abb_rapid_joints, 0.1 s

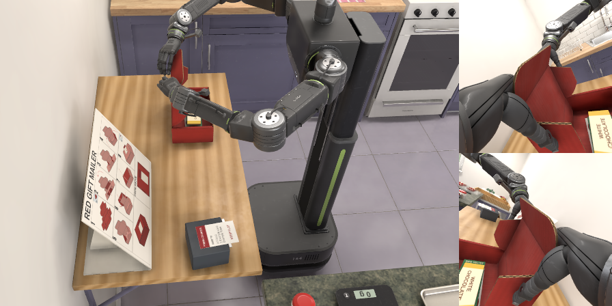R joints 84 50 -92 95 133 -31 -40, 551 -71 195, 1 49 -87, 47 77 43, 81, tips 12 -12 103, 17 89 104, 3 89 105, -10 90 102, -23 87 86. L joints 86 48 -94 94 137 -31 -44, 552 61 195, 0 -49 -87, -45 78 -44, 81, tips 12 12 103, 17 -87 105, 3 -90 105, -11 -90 102, -24 -88 86. Torso joints 813. Base. Camera 565 1305 1200, -12 -68 -72, -99 12 5
T_ROB_R: MoveAbsJ [83.9,49.5,-91.8,95.4,133.0,-31.0,-40.3], vmax, fine, tool0;
T_ROB_R: g_MoveTo 80.6;
T_ROB_R: Set_thumb [12.3,-11.6,102.8];
T_ROB_R: Set_index [17.3,88.8,104.3];
T_ROB_R: Set_middle [3.5,89.3,105.1];
T_ROB_R: Set_ring [-10.5,90.3,102.4];
T_ROB_R: Set_little [-23.2,86.8,86.3];
T_ROB_L: MoveAbsJ [85.8,47.7,-94.4,94.0,137.3,-30.8,-44.0], vmax, fine, tool0;
T_ROB_L: g_MoveTo 80.6;
T_ROB_L: Set_thumb [12.3,11.5,102.8];
T_ROB_L: Set_index [17.2,-87.2,104.8];
T_ROB_L: Set_middle [3.3,-89.7,105.4];
T_ROB_L: Set_ring [-10.8,-90.0,102.2];
T_ROB_L: Set_little [-23.8,-87.6,85.9];
Set_torso [812.5];
Set_base [0.0,0.0,0.0];

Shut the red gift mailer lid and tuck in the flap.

T_ROB_R: MoveAbsJ [80.8,50.6,-89.2,97.2,134.3,-31.6,-45.4], vmax, fine, tool0;
T_ROB_R: g_MoveTo 72.3;
T_ROB_R: Set_thumb [13.1,-6.9,104.2];
T_ROB_R: Set_index [17.2,88.8,104.5];
T_ROB_R: Set_middle [3.5,88.7,105.0];
T_ROB_R: Set_little [-23.5,87.7,85.3];
T_ROB_L: MoveAbsJ [82.9,48.7,-91.8,95.3,138.6,-32.1,-48.8], vmax, fine, tool0;
T_ROB_L: Set_thumb [13.9,6.6,104.5];
T_ROB_L: Set_index [17.4,-90.5,103.7];
T_ROB_L: Set_middle [3.3,-89.9,105.4];
T_ROB_L: Set_ring [-10.7,-89.4,102.3];
T_ROB_L: Set_little [-23.8,-87.8,86.1];
Set_base [0.0,-0.1,0.0];
